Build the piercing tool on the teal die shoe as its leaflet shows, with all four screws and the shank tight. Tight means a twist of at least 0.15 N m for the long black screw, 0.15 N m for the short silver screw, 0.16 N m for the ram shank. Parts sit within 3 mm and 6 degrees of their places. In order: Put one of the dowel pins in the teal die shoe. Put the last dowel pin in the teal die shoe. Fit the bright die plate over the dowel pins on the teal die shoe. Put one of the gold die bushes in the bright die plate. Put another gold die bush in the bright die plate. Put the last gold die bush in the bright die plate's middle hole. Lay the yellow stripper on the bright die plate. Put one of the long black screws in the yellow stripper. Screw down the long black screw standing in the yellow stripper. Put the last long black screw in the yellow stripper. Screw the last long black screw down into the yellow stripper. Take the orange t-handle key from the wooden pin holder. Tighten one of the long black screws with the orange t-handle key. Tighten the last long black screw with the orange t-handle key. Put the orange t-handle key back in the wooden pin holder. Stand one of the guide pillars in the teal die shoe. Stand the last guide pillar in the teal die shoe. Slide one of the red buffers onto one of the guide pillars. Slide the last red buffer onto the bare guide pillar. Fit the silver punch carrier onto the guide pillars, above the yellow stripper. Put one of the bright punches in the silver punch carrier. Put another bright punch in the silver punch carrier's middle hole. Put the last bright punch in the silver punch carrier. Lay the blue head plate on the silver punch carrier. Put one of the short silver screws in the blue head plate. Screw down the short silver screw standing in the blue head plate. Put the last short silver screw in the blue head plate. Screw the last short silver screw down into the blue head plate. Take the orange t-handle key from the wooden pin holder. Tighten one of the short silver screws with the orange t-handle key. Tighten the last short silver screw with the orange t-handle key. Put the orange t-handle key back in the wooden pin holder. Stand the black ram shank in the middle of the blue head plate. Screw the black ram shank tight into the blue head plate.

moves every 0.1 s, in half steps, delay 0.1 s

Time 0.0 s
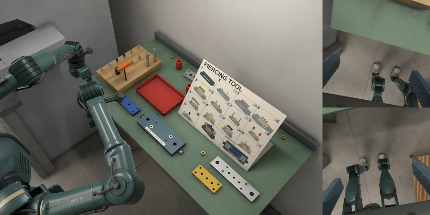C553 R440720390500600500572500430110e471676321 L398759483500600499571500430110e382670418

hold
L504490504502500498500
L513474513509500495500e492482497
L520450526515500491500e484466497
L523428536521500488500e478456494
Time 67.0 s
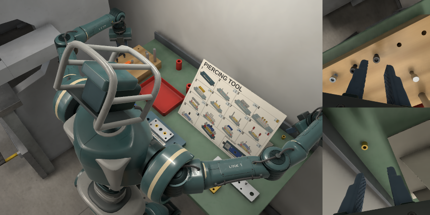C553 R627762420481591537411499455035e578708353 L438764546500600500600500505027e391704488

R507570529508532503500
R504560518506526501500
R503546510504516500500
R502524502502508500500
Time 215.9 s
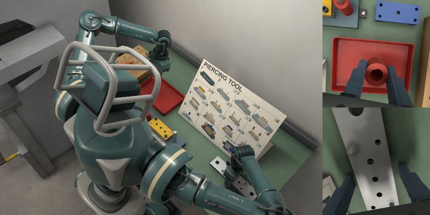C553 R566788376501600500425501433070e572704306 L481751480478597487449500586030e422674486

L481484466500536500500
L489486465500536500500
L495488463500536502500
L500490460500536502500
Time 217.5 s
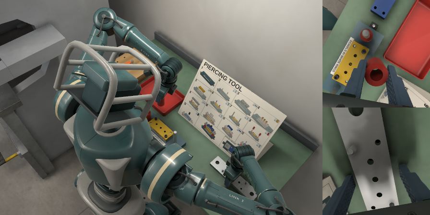C553 R566788376501600500425501433070e572703306 L491743445479597514555500584030e444667477

L530498459500536500500
L528498458500536500500
L528498460500536500500e537494473
L528500460500536500500
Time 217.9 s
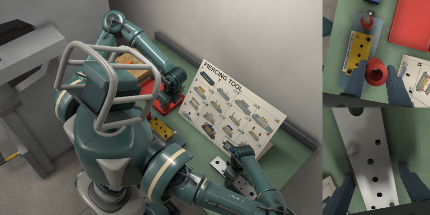C553 R566788376501600500425501433070e572703306 L498743436483597520576500565030e453666471

L526500458500536500500
L524500458500536500500
L522500458500534500500
L520502460500534498500
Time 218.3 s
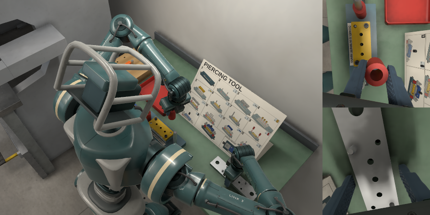C553 R566788376501600500425501433070e572704306 L503743427489597524591500542030e460667466

L516502459498536498500
L510504459500536500500
L506504460500534500500
L503504470500526500500
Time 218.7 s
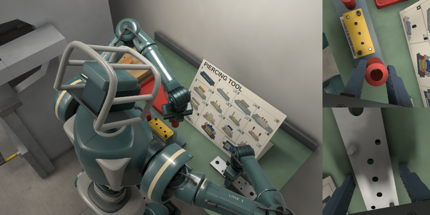C553 R566788376501600500425501433070e572704306 L506744418497597525599499516030e466667461

hold
L500502498
hold
hold
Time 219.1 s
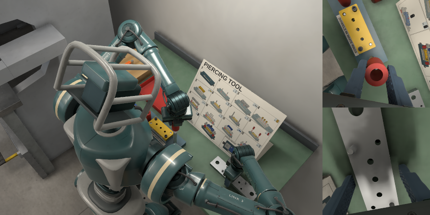C553 R566788376501600500426501433070e572704306 L506744416498597526599499511030e467668461

L499502494500506500500
L499506488500512500500
hold
hold
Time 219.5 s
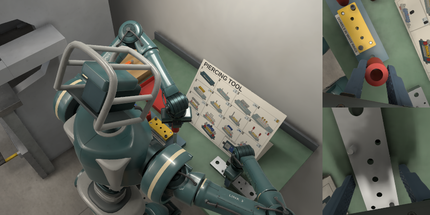C553 R566788376501600500425501433070e572704306 L506745414499597526600499505030e467668460

L500500500500502500500
hold
hold
L500510500
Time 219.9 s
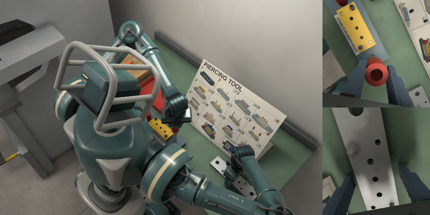C553 R566788376501600500425501433070e572704306 L506745414500597526600499504030e467668460

L500518500
L500520498
L500516500
L500514500
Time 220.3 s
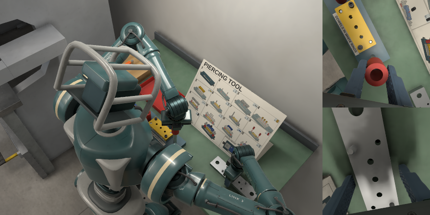C553 R566788376501600500425501433070e572704306 L506749414499597526600499504030e469670460

L500514500
L500510500
hold
hold
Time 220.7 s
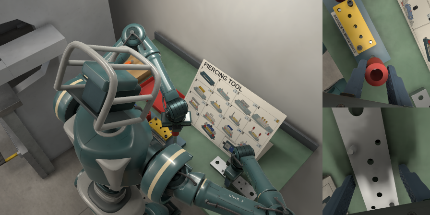C553 R566788376501600500425501433070e572704306 L506751414500597526600499505030e469671460

hold
L500520500e507504495
L500542500e515516491
L500558500e519526494
L500564500
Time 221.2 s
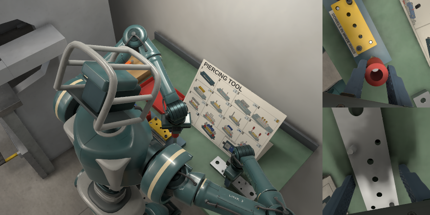C553 R566788376501600500425501433070e572704306 L506756414499597526600499504030e471673459

L500566500
L500562500
L500548500
L498534500
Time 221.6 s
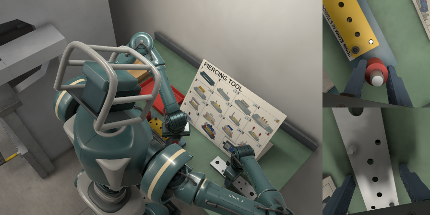C553 R566788376501600500426501433070e572704306 L506771414499597526600500505030e476681457

L498516500
L500504500
hold
hold
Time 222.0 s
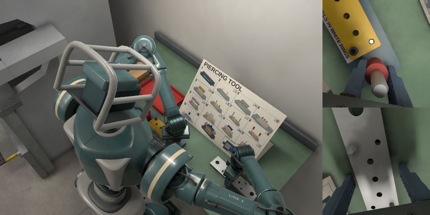C553 R566788376501600500425501433070e572703306 L506774414499597526600500505030e477683457

hold
R502500500
R504498500500500500460 L500504500500500500513
R504498500500500500460
R502500500500500500460
R500500500500500500460
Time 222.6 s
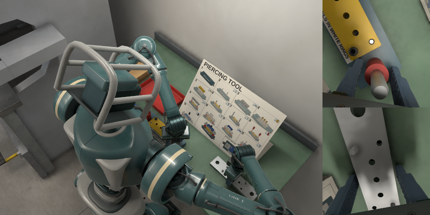C553 R566788375500600500426500433052e572704306 L506775414499597526600500505043e477683457

R500500500500500500460
R500500500500500500490
R500500500500500500490 L500496500
R500500500500500500490 L500480500
L500460500
